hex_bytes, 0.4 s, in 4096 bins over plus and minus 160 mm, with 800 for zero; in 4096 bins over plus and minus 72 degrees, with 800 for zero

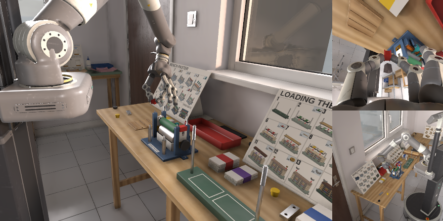R -48 301 1064, -16 91 -38, 89 -4 -46, 13, tips 0 -20 175, 30 93 177, 0 16 178, -30 93 176. Base. Camera 463, 0 32 95, 100 -2 0

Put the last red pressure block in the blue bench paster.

6539908358AC7F099EFFF8007ED80F80080080080082681A800800800800800800
